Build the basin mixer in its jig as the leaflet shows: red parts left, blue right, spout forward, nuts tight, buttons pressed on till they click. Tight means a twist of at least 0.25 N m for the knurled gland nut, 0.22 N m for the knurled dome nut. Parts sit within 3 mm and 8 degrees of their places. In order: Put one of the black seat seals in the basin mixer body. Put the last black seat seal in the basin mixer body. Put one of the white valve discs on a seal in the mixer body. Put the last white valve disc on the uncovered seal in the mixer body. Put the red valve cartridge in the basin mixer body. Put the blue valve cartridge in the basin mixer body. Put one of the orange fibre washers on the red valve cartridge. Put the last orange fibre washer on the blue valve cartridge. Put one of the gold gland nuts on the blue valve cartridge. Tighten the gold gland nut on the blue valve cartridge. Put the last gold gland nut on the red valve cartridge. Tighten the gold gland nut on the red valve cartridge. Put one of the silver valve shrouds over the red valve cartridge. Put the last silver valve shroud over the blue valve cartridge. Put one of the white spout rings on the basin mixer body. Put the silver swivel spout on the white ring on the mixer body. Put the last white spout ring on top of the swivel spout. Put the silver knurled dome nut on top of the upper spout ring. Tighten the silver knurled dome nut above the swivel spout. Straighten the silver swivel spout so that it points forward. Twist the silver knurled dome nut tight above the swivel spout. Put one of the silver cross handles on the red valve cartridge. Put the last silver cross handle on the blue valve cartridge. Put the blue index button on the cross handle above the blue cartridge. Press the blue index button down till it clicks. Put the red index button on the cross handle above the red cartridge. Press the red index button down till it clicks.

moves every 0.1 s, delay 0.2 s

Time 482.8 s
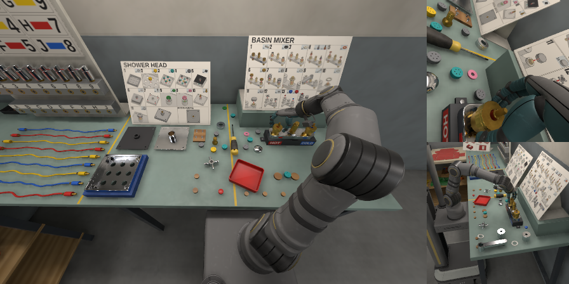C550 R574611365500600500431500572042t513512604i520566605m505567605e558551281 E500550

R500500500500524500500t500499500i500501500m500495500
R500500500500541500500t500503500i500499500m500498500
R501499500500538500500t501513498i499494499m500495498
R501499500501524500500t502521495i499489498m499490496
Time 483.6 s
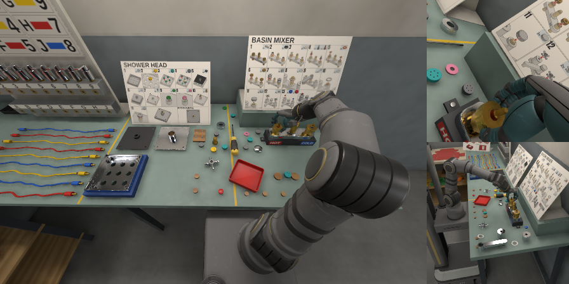C550 R574611365500600500468499595031t511518604i520562605m505561605e550548274 E500550

R500499500499512500500
R500500500499532500500
R500499500499549500500
R500500499500556500500t507520494
R500499500501554500500
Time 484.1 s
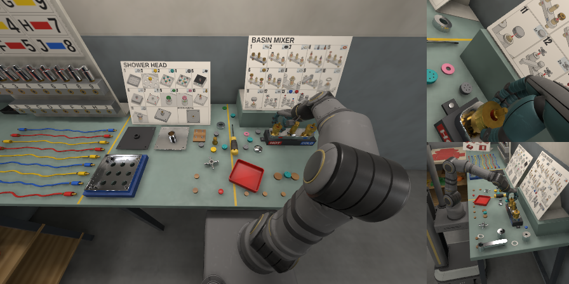C550 R574611365500600499486501599031t508518604i520562605m505561605e547547270 E500550

R500499500501538499500t514519495
R497498501501521499500t514517496i498488497m500493498
hold
Rt517517496i498488497
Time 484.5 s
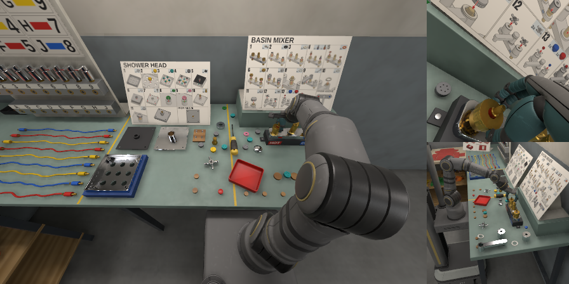C550 R574611365499600500539501592026t504521603i520562605m505558604e543546268 E500550

hold
Rt519517495
R496498501500507500500
R495498501500519500500
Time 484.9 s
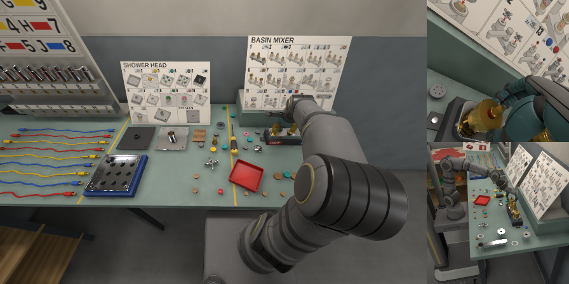C550 R575611365500600500543500590026t504522603i520561605m505558604e542546268 E500550

R495498501500523500500
R494498503500518500500t509515496i499491498
Rt509519495i499486497m500492498
hold
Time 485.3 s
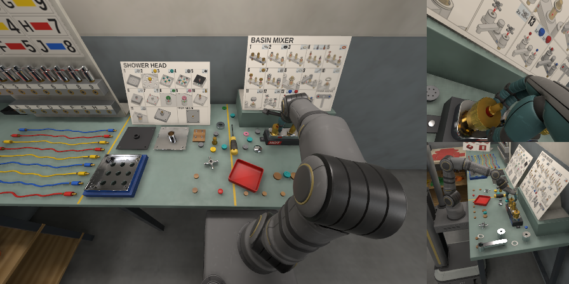C550 R575611365500600500560500580021t504524602i520561605m505554603e542546268 E500550

Rt511518495i499486497m500492498
hold
hold
Rt511511498i499492498m500498499
Rt511497502i499501500m500507501
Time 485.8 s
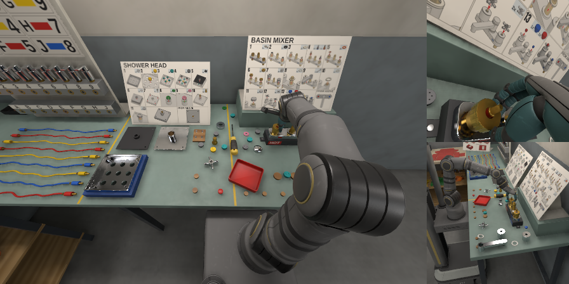C550 R575611365500600500562500578018t502525602i520559605m505553604e542546268 E500550

Rt509488502i500507500m500513501
Rt510486502i500507500m500513501
R497499502500500500500t510489501i500506500m500509501
Rt508493500i500503500m500504500
Rt503499500i500501500m500501500
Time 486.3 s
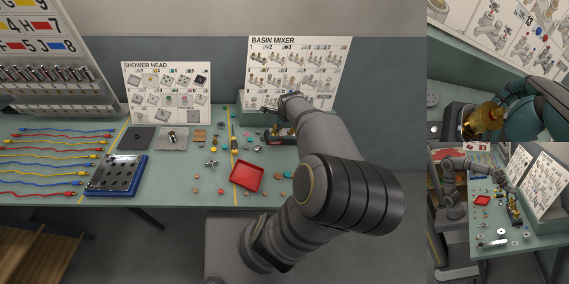C550 R574611365500600500562500579041t510513604i520566605m505566605e543546268 E500550

Rt499502500i500499500m500499500
hold
hold
R500500501500499500500
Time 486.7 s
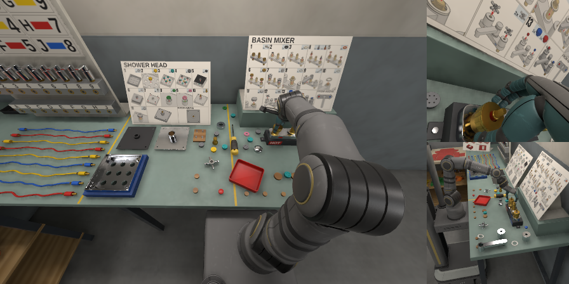C550 R574611365500600500562500579045t514510604i520568605m505568605e543546268 E500550

R499501501500496500500
R499501501499485500500
R499501500499472500500
R500500500499460500500
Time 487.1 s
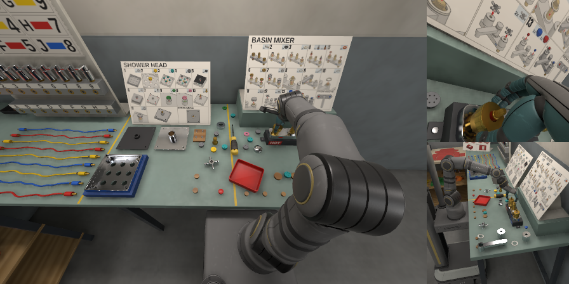C550 R574611365500600500560500580043t513511604i520567605m505567605e543546268 E500550

R501499500500453500500
R502498501501447500500
R501499501501440501500
R501499501502439501500
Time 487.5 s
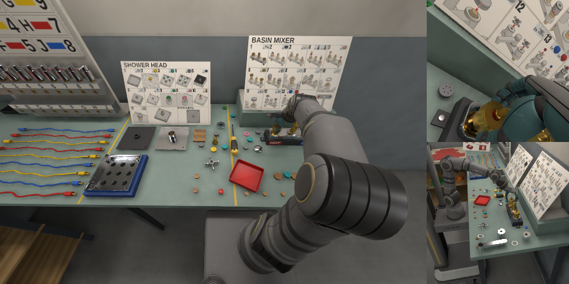C550 R573611365500600498520502598043t513511604i520567605m505567605e545546269 E500550

R500499501502444501500
R501499501501457501500
R501500501500474501500
R501500500
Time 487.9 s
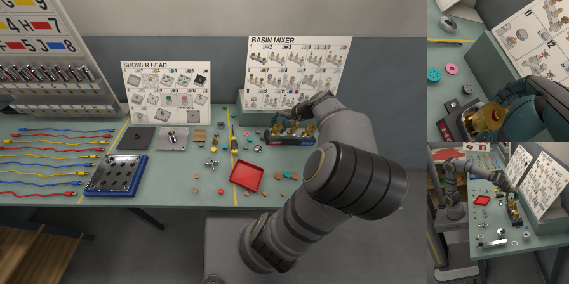C550 R573611365501600500456500590043t513511604i520567605m505567605e552549276 E500550

hold
R500500500500499500500
hold
hold
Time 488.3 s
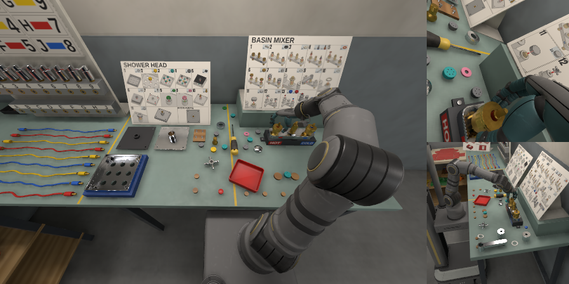C550 R574611365500600500442500581043t513511604i520567605m505567605e554550278 E500550

R500500500500501500500t500502500i500498500m500498500
R500500500500502500500t500505500i500495500m500495500
R500500500500503500500i500495500m500495500
R500500500500505500500t500504500i500495500m500495500
R500500500500514500500t500504500i500500499m500500499
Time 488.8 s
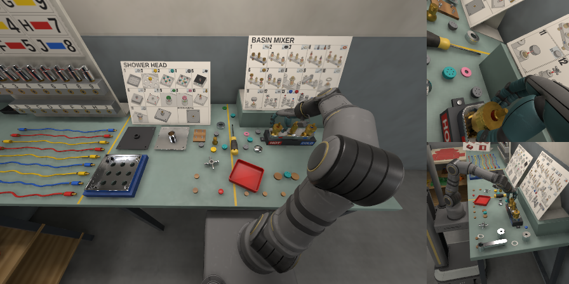C550 R574611365500600500444500583036t513515604i520564606m505564605e554549278 E500550

R500500500500525500500i500498499m500498499
R500499500500533500500t501512498i499493499m500493498
R500499501500535500500t502520495i499488498m500488497
R500499501500525500500t503522494i499488498m500488497
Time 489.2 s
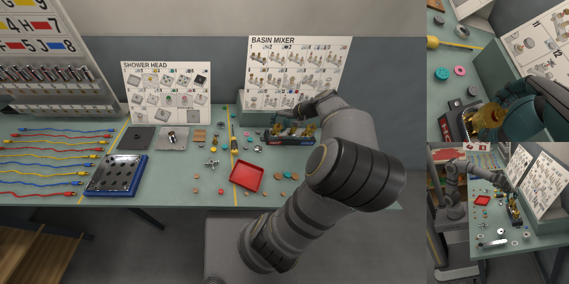C550 R574611365500600500463500593034t512517605i520563605m505563605e550548274 E500550

R500499500501514500500t506523494i498487498m499488497
hold
R501499500500502500500t510523493
hold
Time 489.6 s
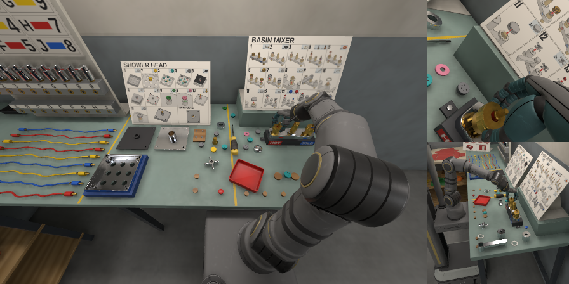C550 R573611365500600500484499599031t508518604i521561605m505561605e547547271 E500550

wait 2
R500499501500513500500t511523493m500488496
R500499501500524500500
R499499501500523500500
Rt513523493i497487496
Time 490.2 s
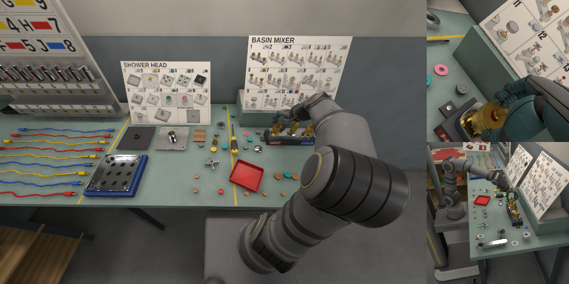C550 R574611365500600500495500600031t508518604i521561606m505561605e546547270 E500550

R499499500500506500500
Rt517524493i497488497
hold
hold
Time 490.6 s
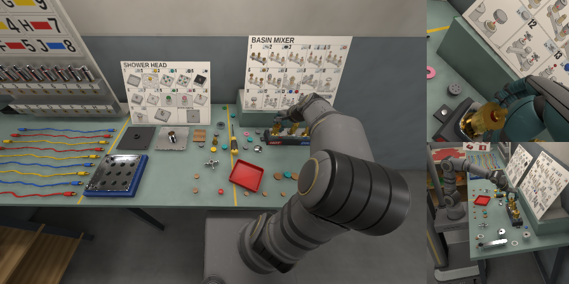C550 R573611365500600500506500600031t506518604i521561605m506561605e545547269 E500550

Rt510512498i498494498m499494498
Rt499500500i500499500m500499500
Rt500499500i500501500m500501500
Rt501498500i500501500m500501500
Rt502498500i500502500m500502500
Rt501498500i500502500m500502500
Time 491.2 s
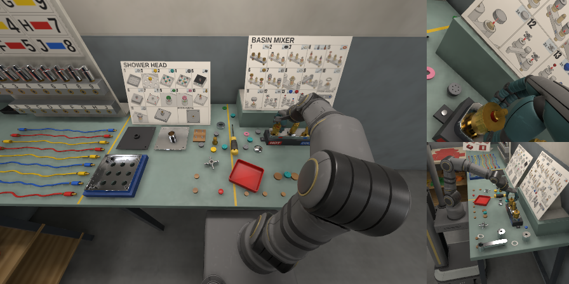C550 R573611365500600500507500600034t504516604i521562606m506563605e545546269 E500550

Rt504494501i499506500m500505500
Rt505496501i499504500
Rt505498501i499502500m500501500
Rt504500500
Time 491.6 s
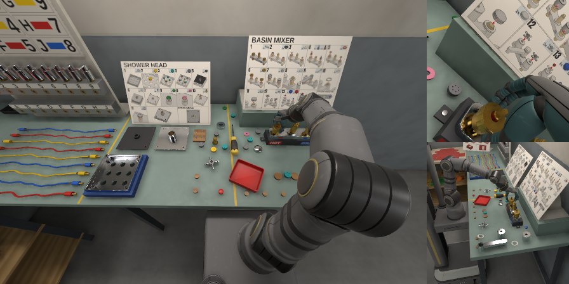C550 R573611365500600500508500600045t509511605i520567605m506568606e545546269 E500550

R501497501
R501493500t502501500
R500486500
R500480500
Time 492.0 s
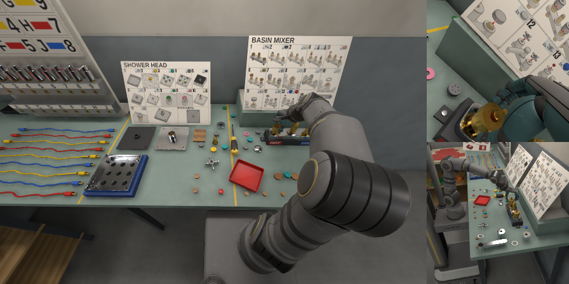C550 R573610365500600500508500600044t512511605i520567605m506567606e545546269 E500550

R500476501
R501474501
R500478500
R500486500
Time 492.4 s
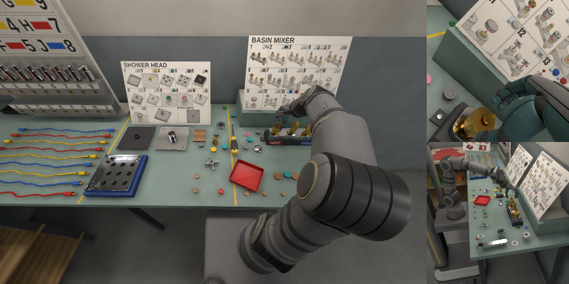C550 R573603365500600500508500600043t513512605i520567605m506567606e544546268 E500550

hold
hold
hold
R506493498t500497500i500502500m500503500
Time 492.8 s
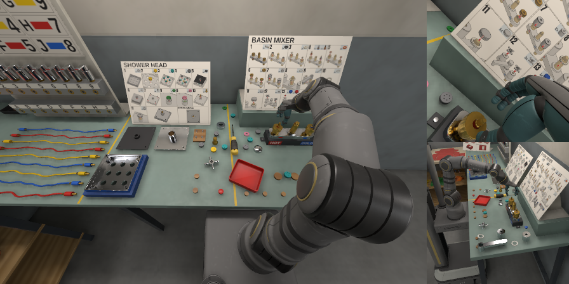C550 R573599365500600500508500600043t513512605i520567605m506567606e544546267 E500550

R514487494t500492500i500507500m500508500
R529485487i500507500
R543489479500499500500
R554496474500498500500
R561502470
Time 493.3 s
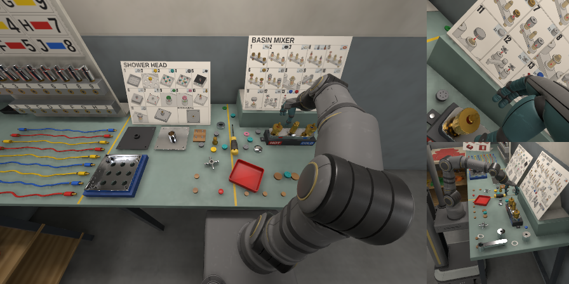C550 R579596363500600500508500600056t513505605i520573606m506574606e544546267 E500550

R563508469500498500500
R563512469499498500500
R563515469499498500500
R562518470500498499500
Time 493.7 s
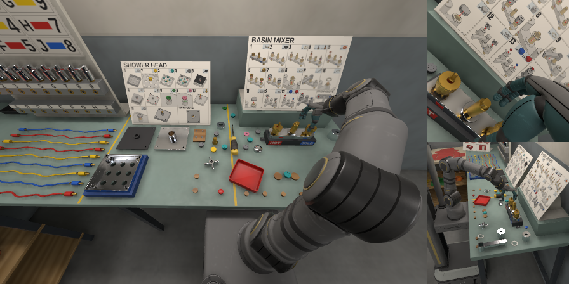C550 R599596353499600500505500600058t513504605i520574606m506575606e549547269 E500550

R561521470500498499500e532508510
R559524471
R556527473500498500500
R549529476
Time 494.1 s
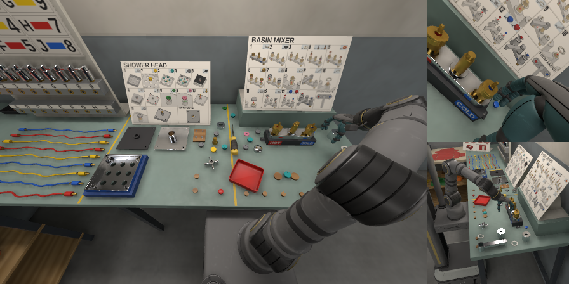C550 R619603343500600500503500600058t513504605i520574606m506575606e559549273 E500550

R536528482
R523525488
R511517494
hold
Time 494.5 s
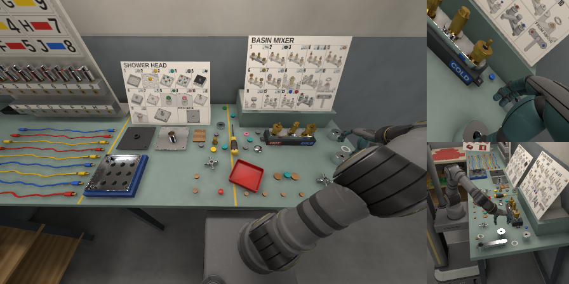C550 R634612335499600500501500600058t513504605i520574606m506575606e569554275 E500550

R501503500
hold
hold
hold
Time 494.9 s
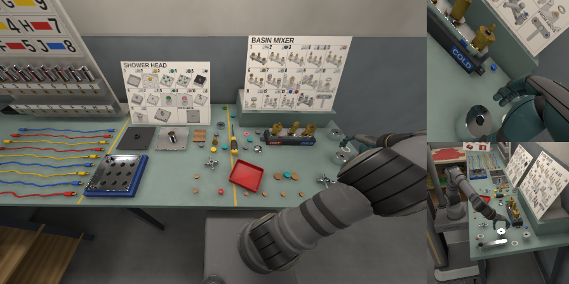C550 R636615334500600500501500600058t513504605i520574606m506575606e570554275 E500550

hold
R499499501
hold
hold
R500500501
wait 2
R500507502
R500514503
R499520503
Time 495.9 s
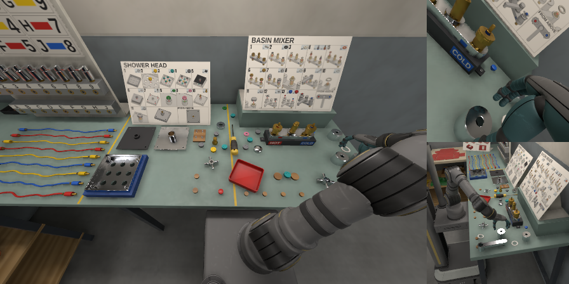C550 R636616335500600500501500600058t513504605i520574606m506575606e570554276 E500550

R499521502
R499519501
R500515500
R500509500
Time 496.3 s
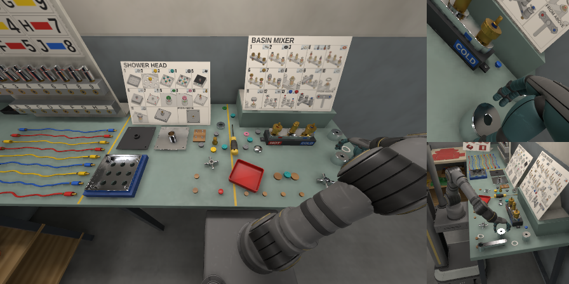C550 R636622335500600500501500600058t513504605i520574606m506575606e571555276 E500550

hold
hold
hold
Rt500502500i500498500m500497500
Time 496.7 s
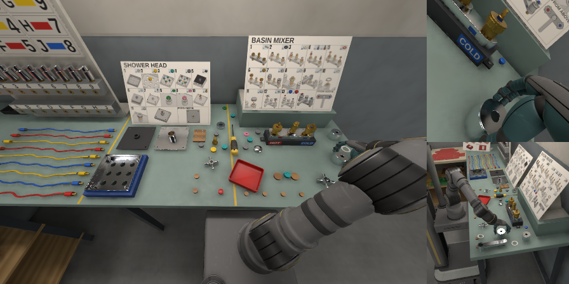C550 R636625335500600500501500600058t513504605i520574606m506575606e572555276 E500550

Rt500504500i500496500m500495500
Rt500504500i500496500
Rt500504500i500496500m500495500
Rt500504500i500495500m500495500
Rt500504500i500495500m500495500
Rt500504500i500495500m500494500
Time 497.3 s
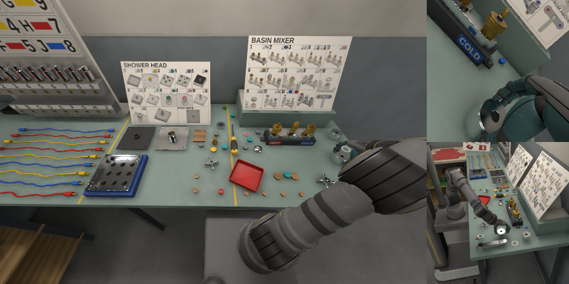C550 R636625335500600500501500600048t513508605i520569605m506569606e572555276 E500550

Rt500499500i500495500m500494500
Rt500502500i500499500m500499500
Rt500509499i500498499m500498498
Rt501515498i499496499m500496498
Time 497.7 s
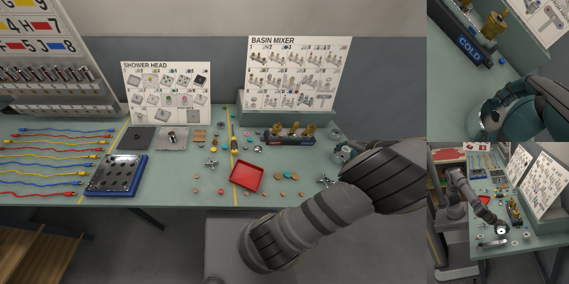C550 R636625335500600500501500600043t513508605i520564606m506564606e572555276 E500550

R500496501t501515498i499494499m500494498
R500492501t501515498i499492499m500492498
R500487500
R500485500
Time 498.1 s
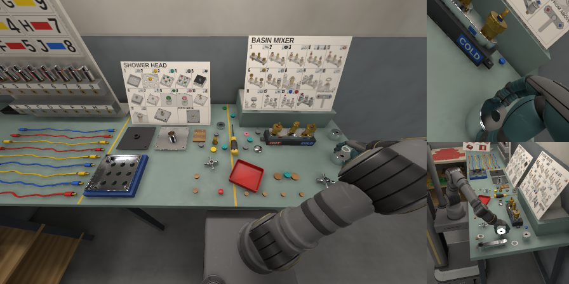C550 R636624335500600500501500600041t513512604i520565605m506565605e571555276 E500550

R500483500
R500482501
R500486501
hold
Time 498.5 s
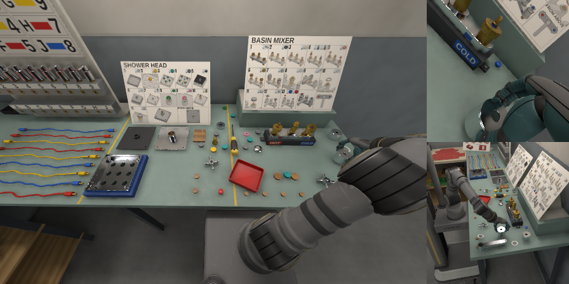C550 R636619335500600500501500600040t513511604i520565605m506564605e570555276 E500550

R500497500
hold
hold
hold
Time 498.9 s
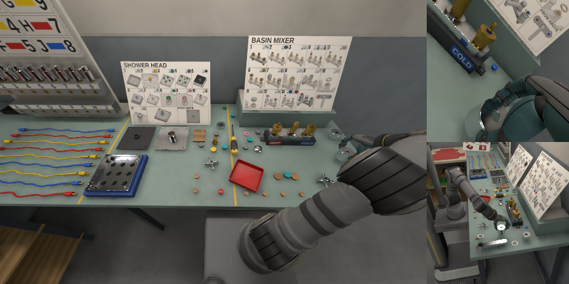C550 R636617335500600500501500600040t513511604i520565605m506564605e570554276 E500550

R493492504
R484483508
R469473516
R457468521
R448465526
